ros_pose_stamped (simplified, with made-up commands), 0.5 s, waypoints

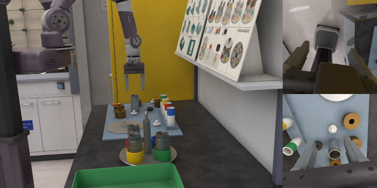R 293 -434 142, -1 0 -100, -32 95 0, 63. L 414 4 231, 0 0 -100, 0 -100 0, 94. Base. Camera -1024 -873 442, 93 29 -23, 29 -96 -4
right_pose: {position: {x: 0.2934, y: -0.4339, z: 0.1425}, orientation: {x: 0.161, y: -0.987, z: 0.000, w: 0.007}}
right_gripper: {position: 0.0634}
left_pose: {position: {x: 0.4136, y: 0.0040, z: 0.2312}, orientation: {x: -1.000, y: 0.000, z: 0.001, w: 0.001}}
left_gripper: {position: 0.0940}
base: {forward: 0.0000, left: 0.0000, turn_left: 0.000}

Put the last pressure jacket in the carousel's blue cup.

right_pose: {position: {x: 0.3539, y: -0.4100, z: 0.1319}, orientation: {x: 0.165, y: -0.986, z: 0.000, w: 0.003}}
left_pose: {position: {x: 0.4136, y: 0.0041, z: 0.2311}, orientation: {x: -1.000, y: 0.000, z: 0.001, w: 0.002}}
base: {forward: 0.0000, left: 0.0001, turn_left: 0.000}
